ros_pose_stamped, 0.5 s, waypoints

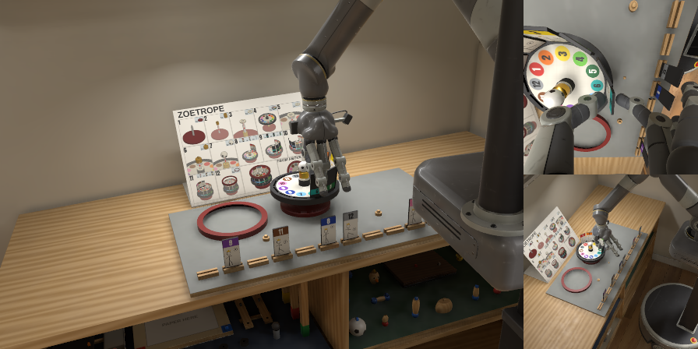R 559 229 904, -4 1 -100, -99 -12 4, 15, tips 0 -21 175, 30 113 166, 0 18 178, -30 115 165. Base. Camera -548 529 1414, 91 -13 -40, -17 -98 -7
pose: {position: {x: 0.5589, y: 0.2289, z: 0.9044}, orientation: {x: 0.749, y: -0.662, z: -0.018, w: 0.010}}
gripper: {position: 0.0155}
thumb: {thumb_x: 0.0000, thumb_y: -0.0205, thumb_z: 0.1752}
index: {index_x: 0.0303, index_y: 0.1128, index_z: 0.1664}
middle: {middle_x: 0.0000, middle_y: 0.0182, middle_z: 0.1780}
ring: {ring_x: -0.0303, ring_y: 0.1152, ring_z: 0.1647}
base: {forward: 0.0000, left: 0.0000, turn_left: 0.000}

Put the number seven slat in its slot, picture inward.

pose: {position: {x: 0.5511, y: 0.2053, z: 0.9464}, orientation: {x: 0.672, y: -0.740, z: -0.018, w: 0.008}}
gripper: {position: 0.0171}
thumb: {thumb_x: 0.0000, thumb_y: -0.0207, thumb_z: 0.1756}
index: {index_x: 0.0303, index_y: 0.1242, index_z: 0.1573}
middle: {middle_x: 0.0000, middle_y: 0.0194, middle_z: 0.1778}
ring: {ring_x: -0.0303, ring_y: 0.1241, ring_z: 0.1567}
